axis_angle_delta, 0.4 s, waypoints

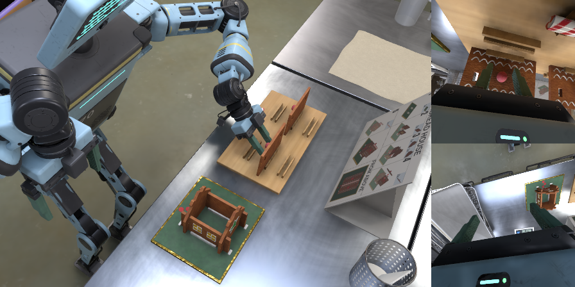R 379 -310 427, 1 0 -100, 0 100 0, 110. L 531 268 63, 70 -1 -71, 1 100 -1, 42. Base. Camera 767 -546 1045, -29 57 -77, 85 52 7

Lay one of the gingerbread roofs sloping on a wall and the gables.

right position: 0.0 0.0 0.0
left position: 0.0 0.0 0.0; gripper: 1.4
base: 0.0 0.0 0.0
